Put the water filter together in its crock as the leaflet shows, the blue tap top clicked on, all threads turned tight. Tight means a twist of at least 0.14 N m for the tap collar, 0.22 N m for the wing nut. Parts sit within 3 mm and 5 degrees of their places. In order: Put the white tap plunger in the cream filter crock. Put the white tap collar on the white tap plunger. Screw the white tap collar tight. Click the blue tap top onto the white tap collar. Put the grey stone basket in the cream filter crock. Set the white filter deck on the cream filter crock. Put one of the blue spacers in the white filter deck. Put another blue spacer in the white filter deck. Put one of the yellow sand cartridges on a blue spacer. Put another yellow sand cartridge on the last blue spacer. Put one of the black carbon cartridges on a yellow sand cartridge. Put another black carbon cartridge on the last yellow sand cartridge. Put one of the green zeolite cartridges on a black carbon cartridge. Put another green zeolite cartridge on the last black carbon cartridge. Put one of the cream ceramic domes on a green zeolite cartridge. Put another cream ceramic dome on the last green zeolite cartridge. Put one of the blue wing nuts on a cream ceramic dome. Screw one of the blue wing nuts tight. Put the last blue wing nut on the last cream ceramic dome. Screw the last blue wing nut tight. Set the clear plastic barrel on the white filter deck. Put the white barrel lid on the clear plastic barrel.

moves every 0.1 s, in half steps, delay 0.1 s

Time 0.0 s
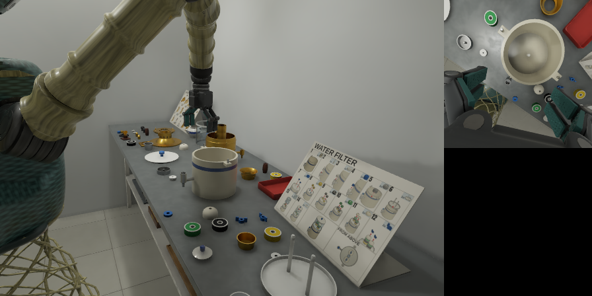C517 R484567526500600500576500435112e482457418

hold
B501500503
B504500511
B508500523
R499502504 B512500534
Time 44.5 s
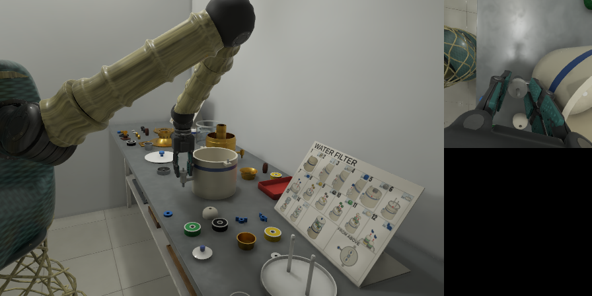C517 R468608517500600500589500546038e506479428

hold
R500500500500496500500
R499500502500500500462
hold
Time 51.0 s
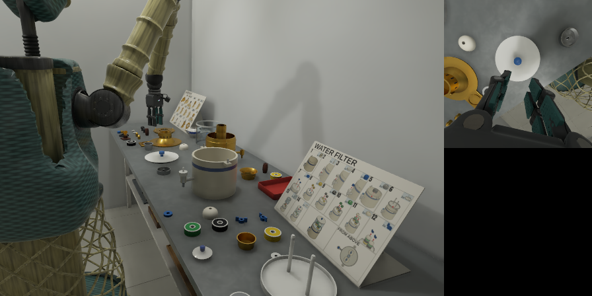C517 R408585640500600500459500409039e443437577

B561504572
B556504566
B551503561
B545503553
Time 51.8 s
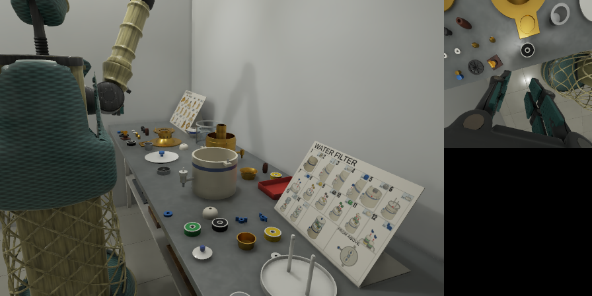C517 R343586691500600499492499400039e400437639

R505498497 B505501507
hold
hold
hold
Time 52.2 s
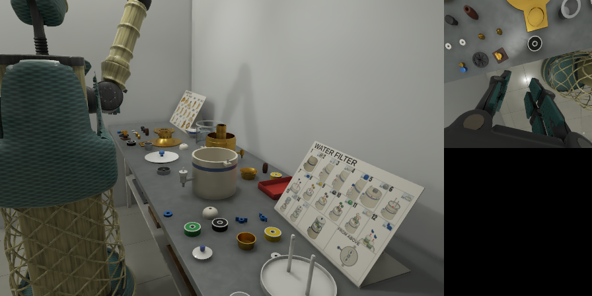C517 R341585692500600500493500400039e399437641

hold
hold
R500500503500500500494 B500500500
R498506522500498500500
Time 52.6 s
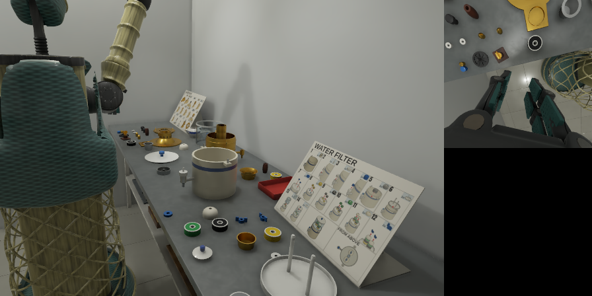C517 R340585692500600500494500400039e399437641

R493514546500496500500
R491522573500492500500e498536556
R488528592500488500500e502548569
R489532600500484500500e498554574
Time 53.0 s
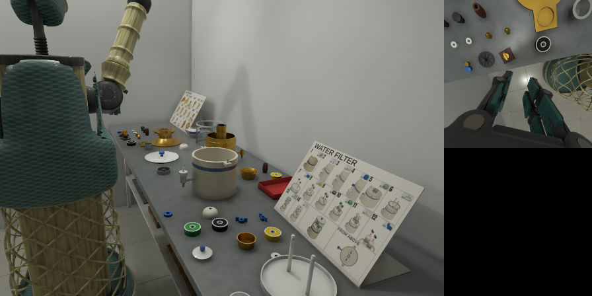C517 R339589704500600499498499400032e398444652

R489536600502484501500e495556571
R489538598502484501500e494560570
R487542596502484501500e491562568
R487548596503484500500e489566566
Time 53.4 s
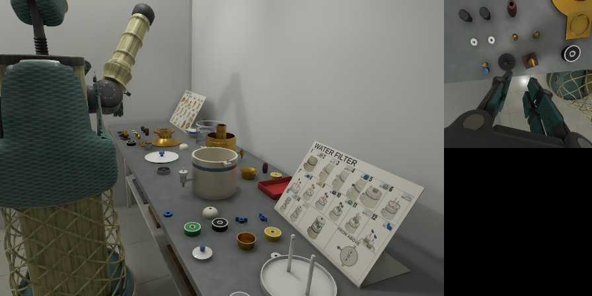C517 R336598728500600499512499401032e397457668

R488552592503484500500
R491560583502484501500
R492566572502486501500
R494560547503490500500e485554543
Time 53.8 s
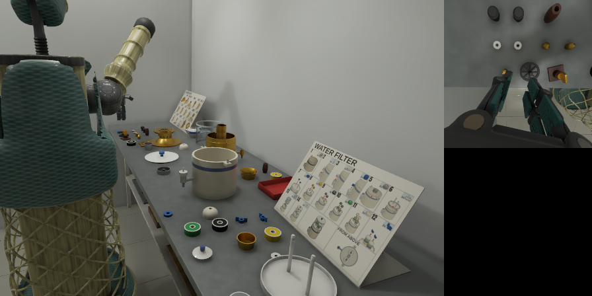C517 R335609745500600499522499402032e393472681

R496544523503494500500e491534526
R496522507
R497506500
R498500499502500501500
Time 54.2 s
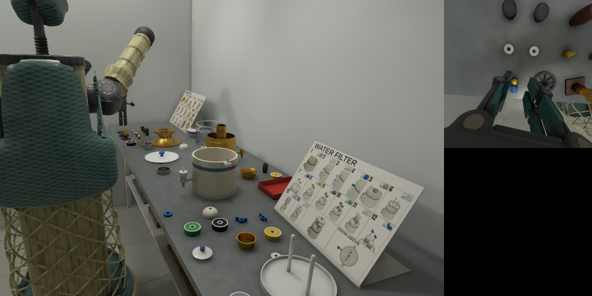C517 R334618750501600499525499403033e392477685

hold
R497500497
R480500493
R459504489
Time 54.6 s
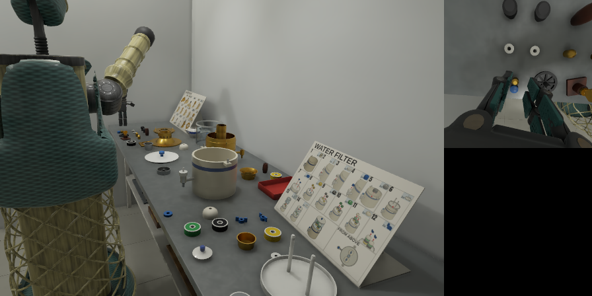C517 R333618750500600500525500403032e391477685

R449512486
R451524487e460512511
R468538492e472522515
R488548495e480528517
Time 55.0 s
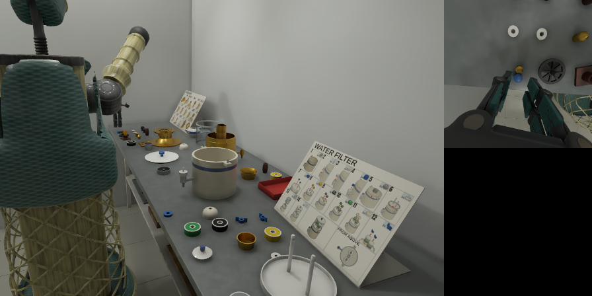C517 R323622747500600500525500403032e382480687

R497546500
R500538500
R500520500
hold
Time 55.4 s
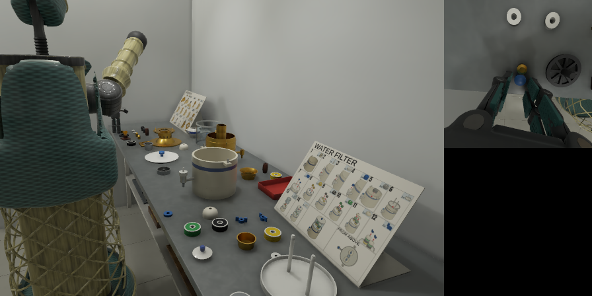C517 R323631747500600500525500403032e380484690

hold
hold
hold
R498500499500500500468
hold
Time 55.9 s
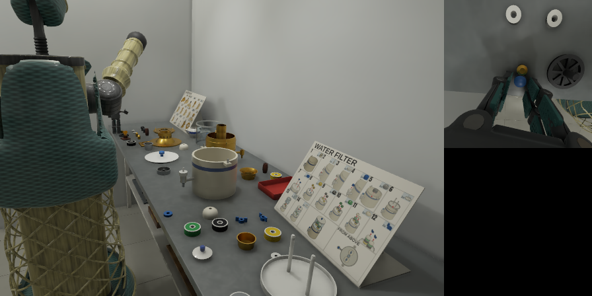C517 R323631747500600500525500403033e380484690

hold
hold
hold
hold
R500474500
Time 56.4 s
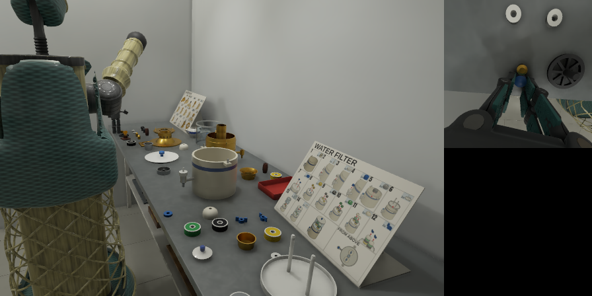C517 R323631747500600500525500403021e379484690

R498446496e517470483
R487420484e519454471
R476408472e511442462
R464406459e499438457
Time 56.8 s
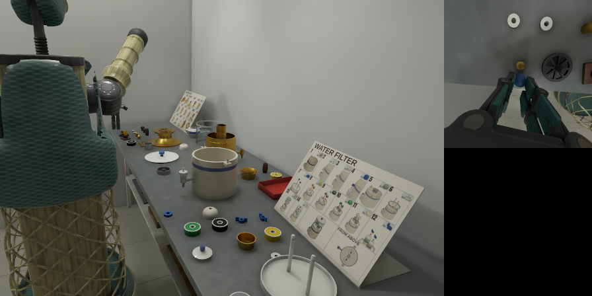C517 R321619745499600500525500403021e383475684

R454414449e489438457
R445426438e478444458
R440434432e475448458
R435442428e471452460
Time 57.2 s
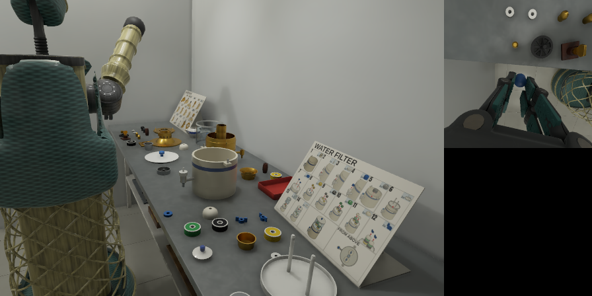C517 R311601734500600500525500403021e379462675

R434448426e467456462
R432456422e461460462
R432460422e461464462
R430466421e460468464
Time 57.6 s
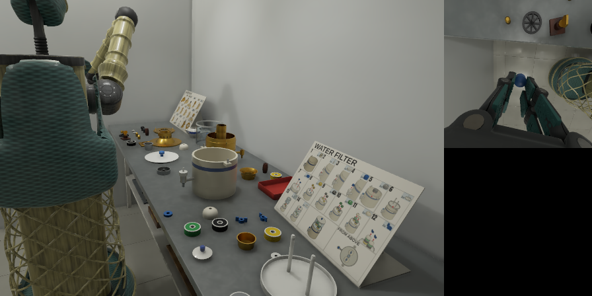C517 R295589716500600500525500403021e370452666

R429470420e454472464
R426474420e451474465
R427476419e451478465
R427480419e449480465
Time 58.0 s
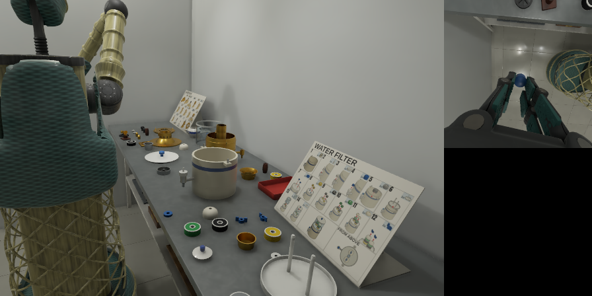C517 R281584700500600500525500403021e359446657

R427486419e444484467
R427496419e442488470
R432504422e441494471
R449512442e451500480
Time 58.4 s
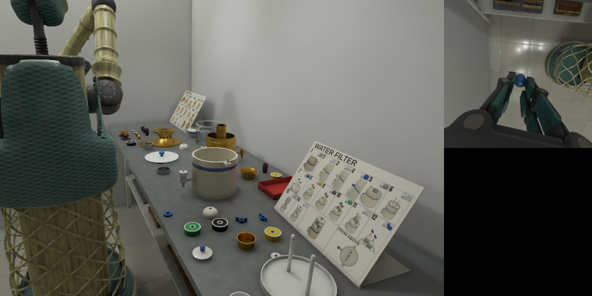C517 R263582681500600500525500403021e346443649

R468518463e465506492
R484512484
R495504496
R500500500
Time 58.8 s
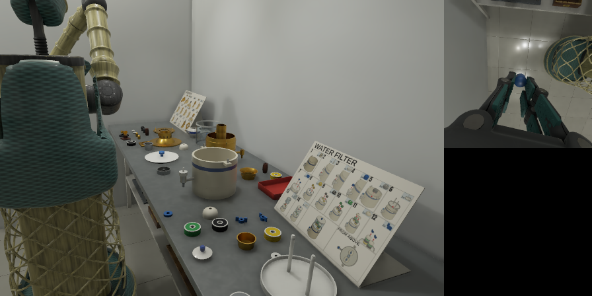C517 R259585676500600500525500403021e342444648

hold
hold
hold
B500500499
B499500495
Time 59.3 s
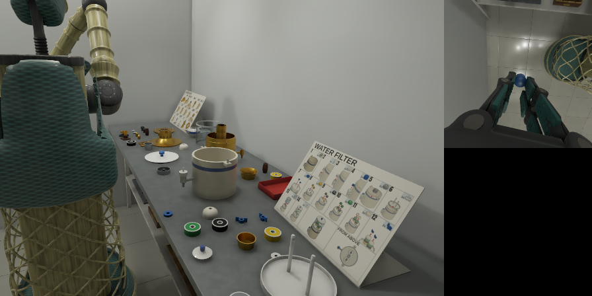C517 R259585676500600500525500403021e342444648

B497500488
B495500482
B494500477
B492500471
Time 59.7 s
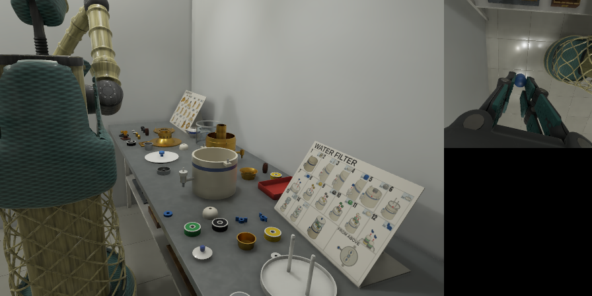C517 R266585678500600500521500402021e348444646

R502500501 B490500465
B489500460
B488500455
B486501449
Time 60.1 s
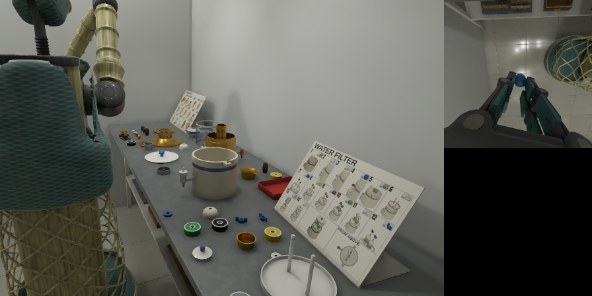C517 R284585680500600500510500401021e363444639

R501498498 B485501444
B484501441
B483501436
B482501432
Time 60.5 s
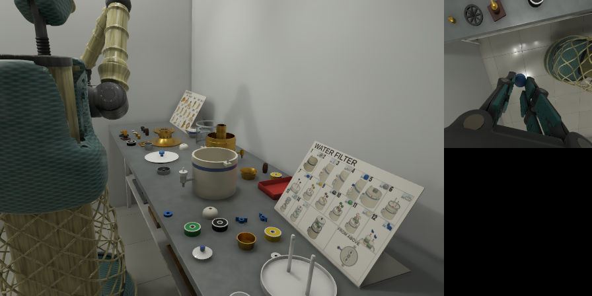C517 R317585681500600500491500400021e385444626

B481501428
R501500498 B480502425
B479502422
B478502422
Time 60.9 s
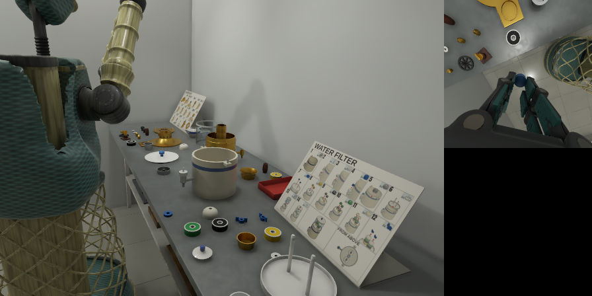C517 R349585674500600500471500404021e408444604

B478502420
B478502417
R500498500 B477502415
B477502415
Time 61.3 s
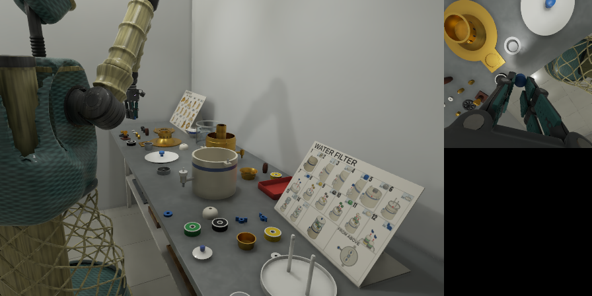C517 R386585657500600500449500414021e426444575

B477502414
B477502415
B477502415
B477502416
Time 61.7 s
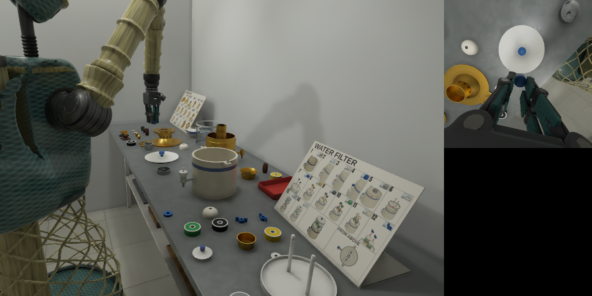C517 R420585630500600500428500430021e437444540

B478502418
B479502420
B479502421
B479502425
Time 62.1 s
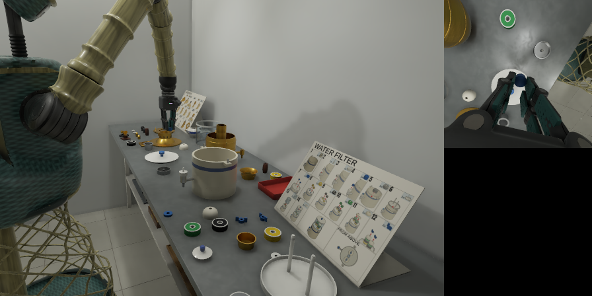C517 R445585597500600500413500450021e439444506

B480502428
R499500502498500499500 B482502431
R499500502 B483502434
B484502439
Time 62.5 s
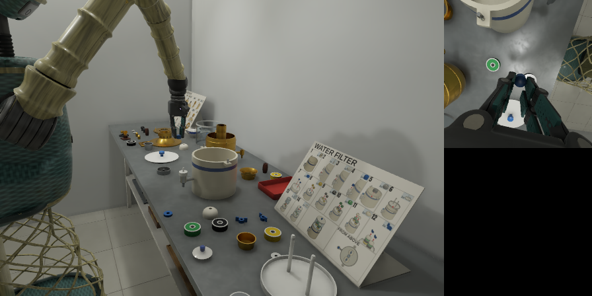C517 R459584564500600500405500470021e434444477

B485502444
R499500502 B486501448
B487501453
B488501457
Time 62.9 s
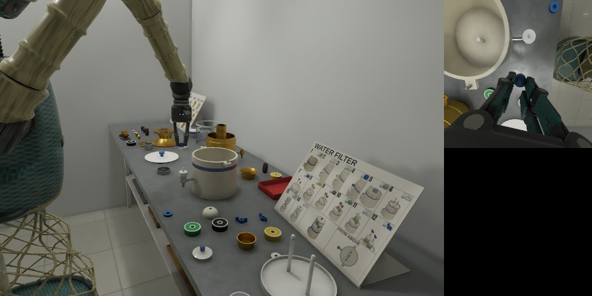C517 R464585537500600500401500486021e426444457

B490501461
B492501468
R500500503 B494501474
B495501479
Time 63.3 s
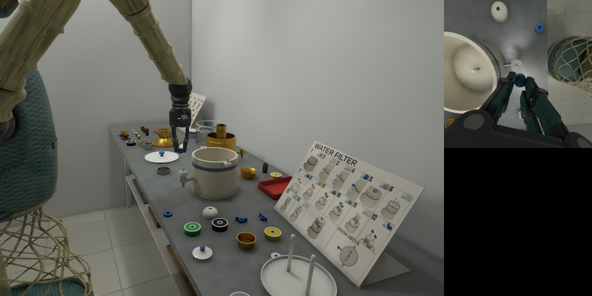C517 R466585519500600500400500497021e419444445

B496501484
R499500502 B498501491
R500500503
hold
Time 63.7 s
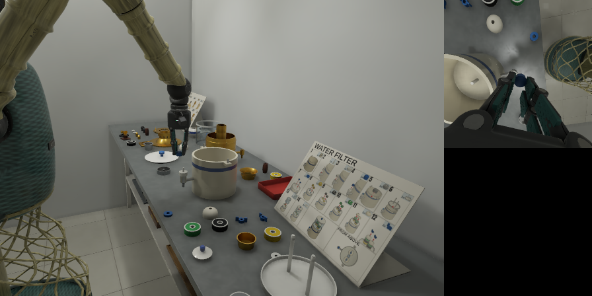C517 R465584514500600500400500501021e417444442

hold
hold
R498510509 B500500500
R495522519
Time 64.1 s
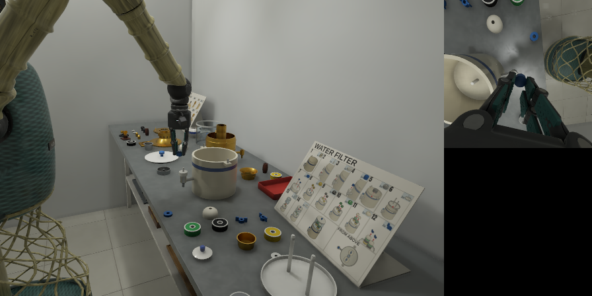C517 R466585514500600500400500501021e418444443

R493534528
R491538529
R493534520
R495526512e513514516
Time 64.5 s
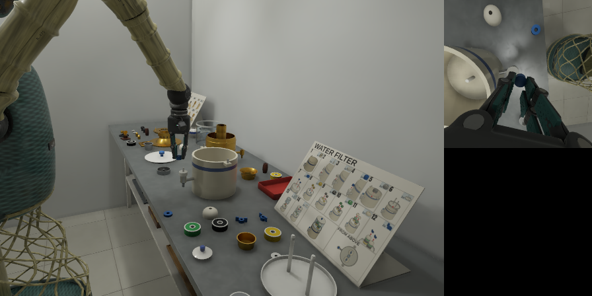C517 R464593520500600499400500501021e420447451

R499514504
hold
hold
hold
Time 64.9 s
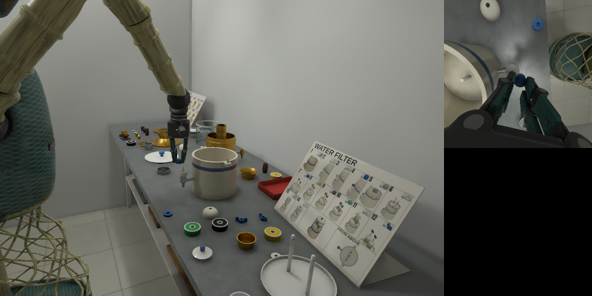C517 R464595520500600500400500501021e421448451

R508506499
R520512498
R521514499
R518512500
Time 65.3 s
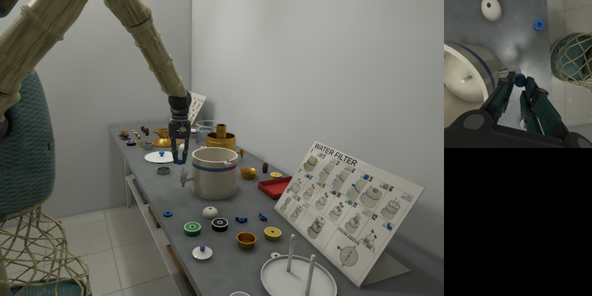C517 R467596520500600500400500501021e423450452

R510512501
R503516500
R500518500
R500518500
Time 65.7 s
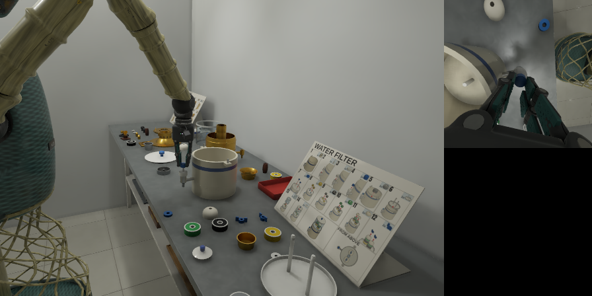C517 R469600520500600500400500501021e425452454

R500518500
R500516500e510510503
R500518500
hold
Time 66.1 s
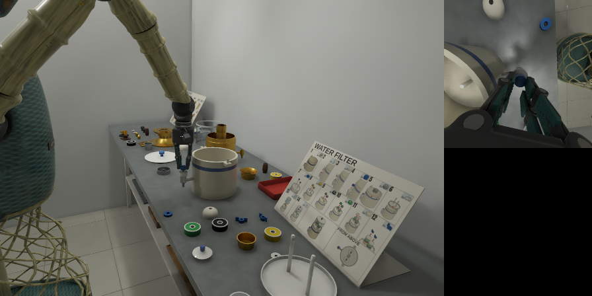C517 R469601520501600499400501501021e426453455

hold
hold
R498506499
R498500499
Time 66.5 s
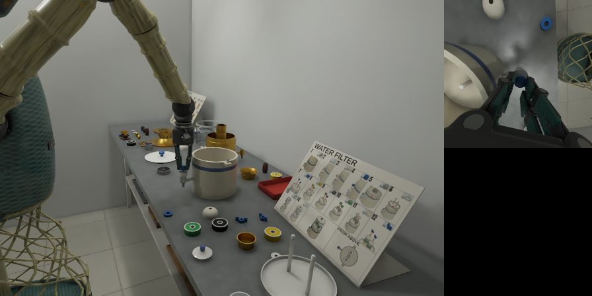C517 R469602520500600499400501501021e426453455

R498494499
R498490499
R499490502
hold
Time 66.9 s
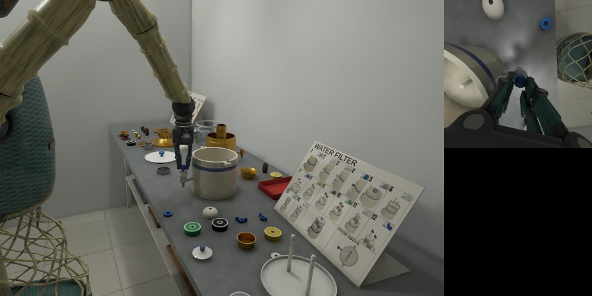C517 R469601520500600500400500501021e425453454

hold
R499494502500500500510
R500494500500500500509
hold
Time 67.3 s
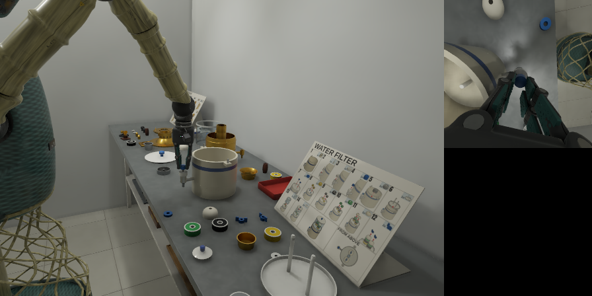C517 R469600520500600500400500501030e425452453

hold
R500490500
R500470500
R504456485500500500537e487480466
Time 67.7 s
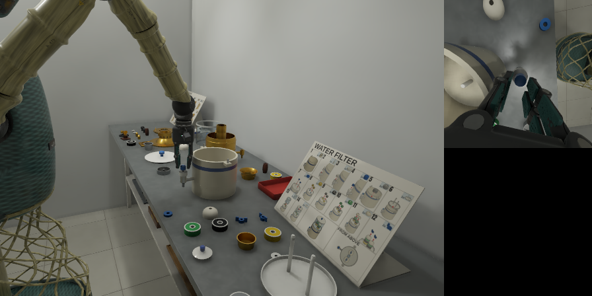C517 R469599520500600500400500501030e424451452

R512454458e489480444
R524462431500498500500e493482427
R535470412500494500500e498488415
R535482402500492500500e502494413
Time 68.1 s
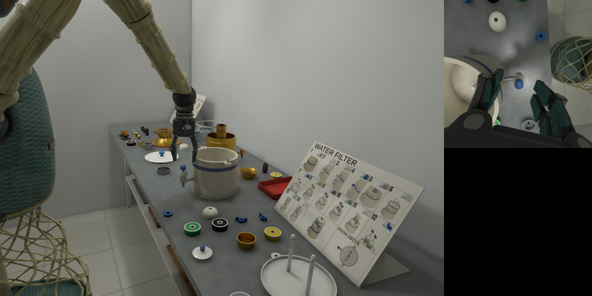C517 R472590509500600500400500499066e422447437

R534490400500492500500e502498413
R533494398500492500500e502504416
R535498399498492499500e501506418
R536500397497490500500e500510419
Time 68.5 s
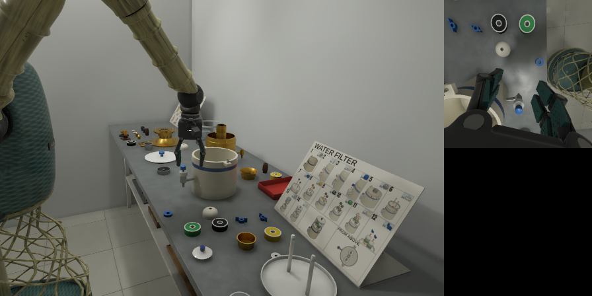C517 R480588487500600501400500493067e423448418

R535502399497490500500e500512422
R534504400498492499500e497514422
R534504400500492500500e497516422
R533506398500490500500e497520425
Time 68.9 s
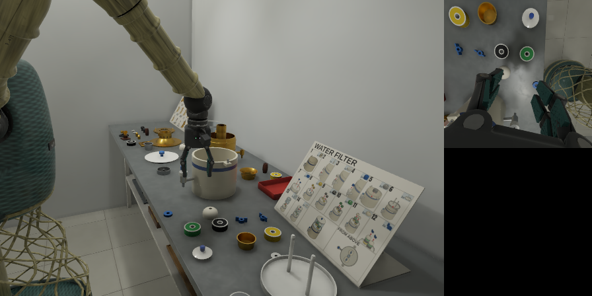C517 R487588465500600500401500486067e423451400

R536508397498490499500e496522427
R535510399498492499500e496526429
R534512400498492499500e495528431
R535512399498492499500e494528432
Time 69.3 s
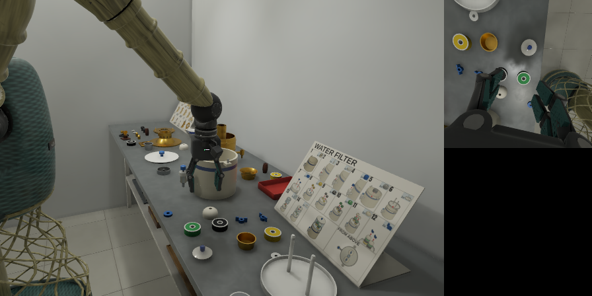C517 R494591443500600501402500479067e422457383

R535514402498490499500e493530437
R534516400497490500500e494534438
R534518400497492500500e495536441
R534518400500492500500e495536444
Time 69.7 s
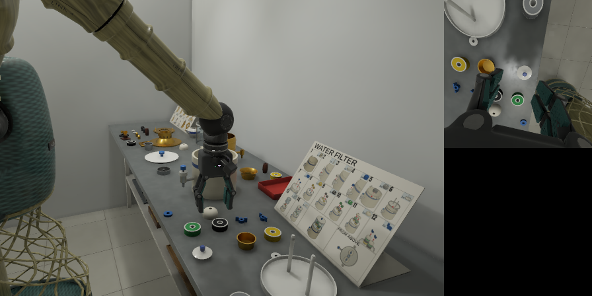C517 R502594421500600500404500472067e420465368

R534522403500492500500e495538446
R534524403498490499500e498540449
R533528405498490499500e498542452
R533534405498492499500e500544456
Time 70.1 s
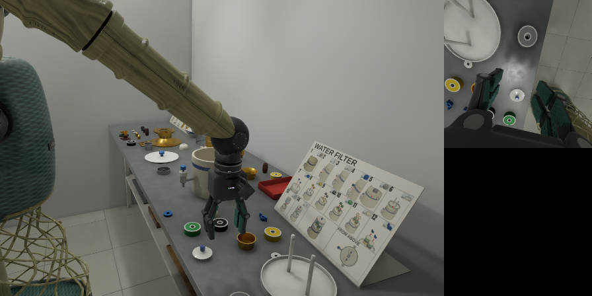C517 R509599399500600500406500466067e420474356

R531538406498492499500e503548459
R529544412498492499500e507550464
R527556421498492499500e513552472
R523558438e517546480
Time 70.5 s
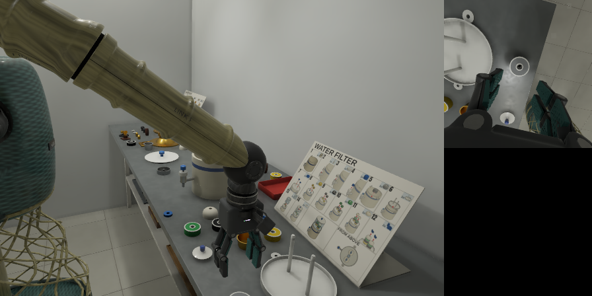C517 R516610377500600500409500459067e421485348

R514550465498498499500
R505532488
R500514500
hold
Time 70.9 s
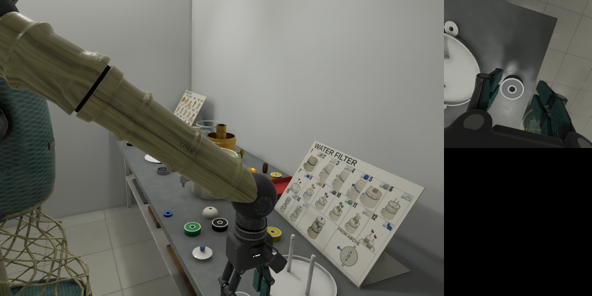C517 R518618372500600500409500458067e424490347

R499496502
hold
hold
hold
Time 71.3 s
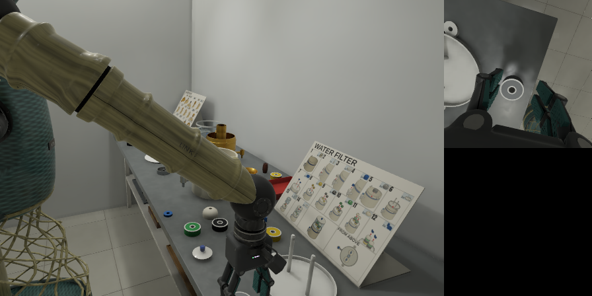C517 R518618372500600500409500458067e424490347

R499496504
R499498504
hold
hold
